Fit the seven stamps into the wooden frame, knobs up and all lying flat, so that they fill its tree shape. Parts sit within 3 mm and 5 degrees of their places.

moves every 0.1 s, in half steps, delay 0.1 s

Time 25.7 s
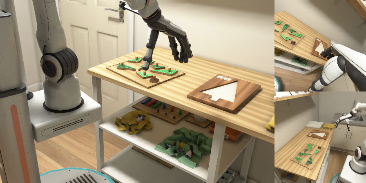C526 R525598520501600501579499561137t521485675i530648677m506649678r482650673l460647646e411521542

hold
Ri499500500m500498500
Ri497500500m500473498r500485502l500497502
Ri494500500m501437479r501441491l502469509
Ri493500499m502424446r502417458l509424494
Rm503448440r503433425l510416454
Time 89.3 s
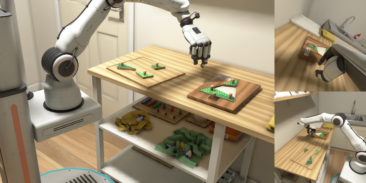C526 R574634615503600501549499413010t521544677i522589679m509562605r486557594l470556584e472549578

R388500568498552506500
R388502568500552504500
R388502566500552504500
R394502562500550506500
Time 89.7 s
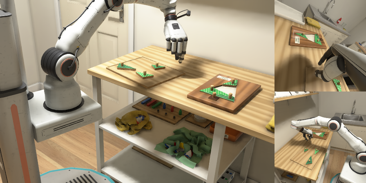C526 R550634630503600500512500401010t521544677i522589679m509562605r486557594l470556584e469555588

R410508555500542504500
R425516544500534504500
R449518527500522504500
R471518514502514505500
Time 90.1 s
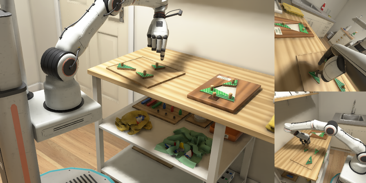C526 R532636641502600499483499401010t521544677i522589679m509562605r486557594l470556584e468561595

R486510503
R496504499501502503500
hold
hold
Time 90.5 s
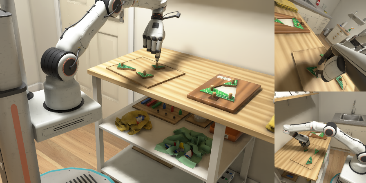C526 R529638643500600500479500402010t521544677i522589679m509562605r486557594l470556584e468562596

hold
R499498497
R500498496
hold
hold
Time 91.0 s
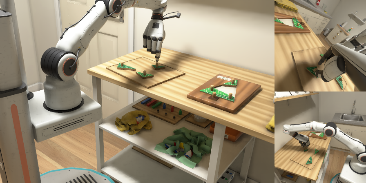C526 R529638643500600500479500402010t521544677i522589679m509562605r486557594l470556584e468562596

hold
R497510497
R495520496
R495530496
R499532497
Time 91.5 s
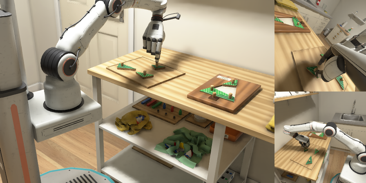C526 R529640643500600500479499402010t521544677i522589679m509562605r486557594l470556584e468562595

R499528497
R499518497
R499506497
hold
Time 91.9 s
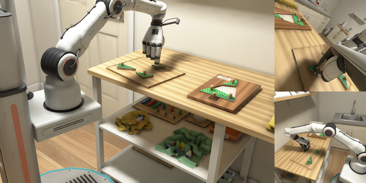C526 R529647642500600499479499402010t521544677i522589679m509562605r486557594l470556584e469563596

hold
hold
Rt500503500i500495500
Rt500505500i500493500
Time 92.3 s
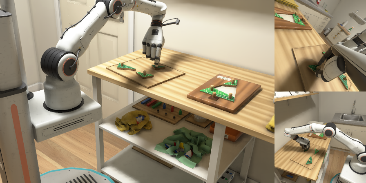C526 R529647643500600500479499402009t521545677i522588679m509562605r486557594l470556584e469563596

Rt500505500i500493500
Rt500505500i501493500
Rt500501500i500497499
Rt501504498i501494497m500500499r500500498l500500499
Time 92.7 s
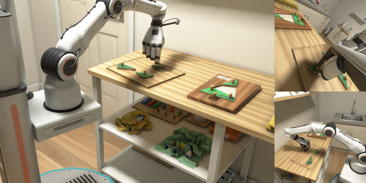C526 R529647643500600500479499402002t521548677i522582679m509562605r486557594l470556584e468563596

Rt501508497i502491496m500499495r500500496l500500496
Rt501510497i501490497r500500496l501500496
Ri501491498m500500495r500500496l501501496
R499494497m500500495r500500496l501501496
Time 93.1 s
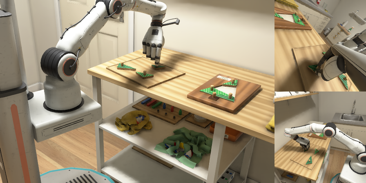C526 R529647643500600500479499402001t521549676i523580678m509561600r486557589l470556580e469563596

R499490497r500500496
R501476498m500500496r500501496l500501497
R501464498m500500496r500501496l500501497
R499454497
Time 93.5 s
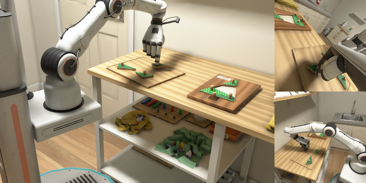C526 R529642643500600500479500402001t521549676i523580679m509562595r486558584l470558576e468562596

R499452497m500500496r499501497l500501497
R499458497
R500470496m500501497r499502498l500501498
R499486497
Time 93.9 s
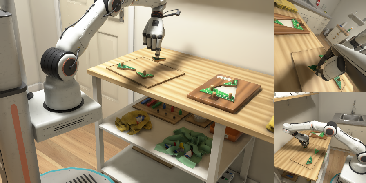C526 R529634643500600500479500402001t521549676i523580679m509562591r486558581l469559573e468560595

R499496497m500502498r500502498
R499500497
hold
R501498496
R507494492500494500500
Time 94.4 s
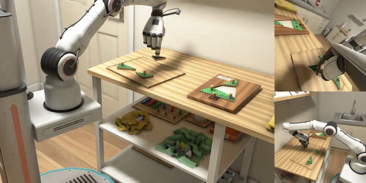C526 R529633643500600500479500402003t521549676i523580679m509564589r486560579l469559572e468560595

R517490485500486500500
R530490473500474500500
R545494462500462500500
R563496449500448500500
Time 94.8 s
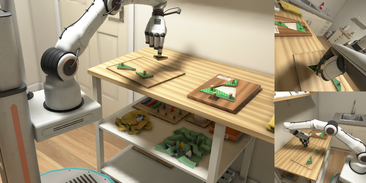C526 R534632639499600499493499400003t521549676i523580679m509564589r486560579l469559572e467556591

R575496441502438501500
R580496437503432499500
R586496435501428498500
R585496432501428498500
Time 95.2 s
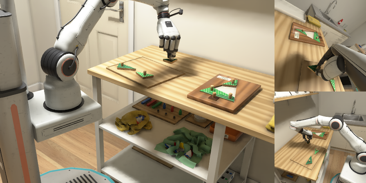C526 R550632626498600500540500408003t521549676i523580679m509564589r486560579l469559572e464544579

R584496434501428496500
R585496432501428496500
R585496432501428496500
R585496432503428497500
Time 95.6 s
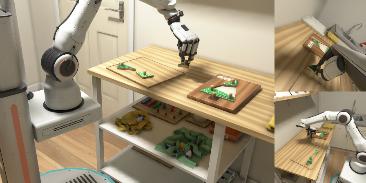C526 R569632612498600499581501442003t521549676i523580679m509564589r486560579l469559572e463535565

R581496435503430497500
R575496441502438494500
R566496446502446494500
R557494454503454497500
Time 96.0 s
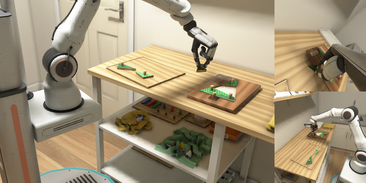C526 R584633600498600499599502483003t521549676i523580679m509564589r486560579l469559572e465534557

R554496457503460497500
R548498461501462496500
R545496462501464496500
R544496464503466497500
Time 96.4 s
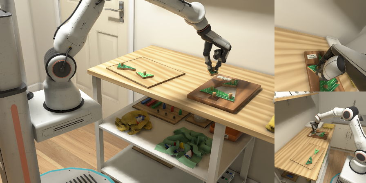C526 R597632590499600498598501519003t521549676i523580679m509564589r486560579l469559572e472537550

R545498462503466499500
R547500463503464499500
R546500464503462499500
R541504467503466499500
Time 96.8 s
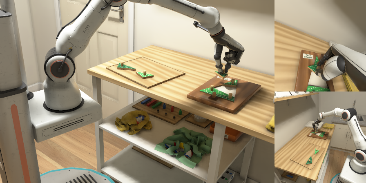C526 R607632583500600498589501545003t521549676i523580679m509564589r486560579l469559572e482544546

R535512471503470499500
R525524480503478499500
R515534489502488501500t502510497r499501500
R506532496502494501500
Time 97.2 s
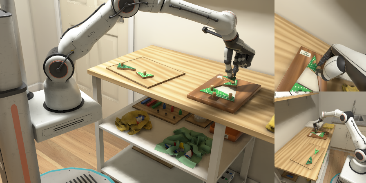C526 R614635578501600499579500561003t521549676i523580679m509564589r486560579l469559572e489550543

R499524497
R496510499
hold
R498498499
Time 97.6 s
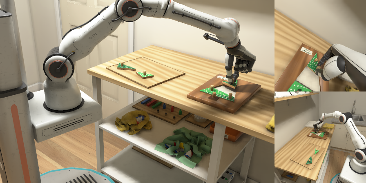C526 R614641577500600500577500563002t521549676i523581679m509564589r485561580l469559572e492553543

R498498499
hold
hold
hold
R497496503
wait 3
